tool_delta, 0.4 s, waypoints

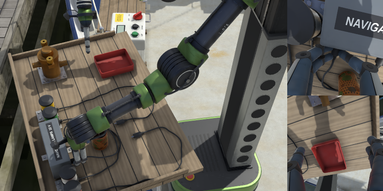R -238 1102 1298, -5 100 -6, -17 6 98, 126, tips 0 -75 146, 12 74 147, -12 74 147. L -231 1193 766, -6 99 -9, -47 6 88, 9, tips 0 15 144, 12 -12 147, -12 -10 146. Base. Camera 1241, 0 75 66, 100 0 0

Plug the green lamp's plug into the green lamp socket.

R502500502 L496498500500502500491t500476487i500521490m500519490 B501500500
